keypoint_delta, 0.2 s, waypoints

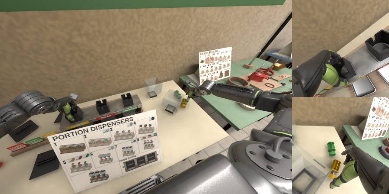R 312 536 525, -27 96 2, 37 9 93, 71, tips 15 -12 123, 16 105 124, 6 44 82, -10 40 66, -21 39 60. L -396 435 315, -2 100 0, 38 0 -92, 68, tips 15 -5 124, 23 -88 126, 6 -89 126, -10 -41 66, -21 -39 59. Base. Head -21 45. Camera 615, 0 71 71, 100 0 0

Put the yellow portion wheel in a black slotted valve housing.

R500500500498499496501500504t500499500i500500501m500499494r500500500l500500500 L500500500502500496498500504t500501500i500500500m500499500r500500500l500500500 B500500500
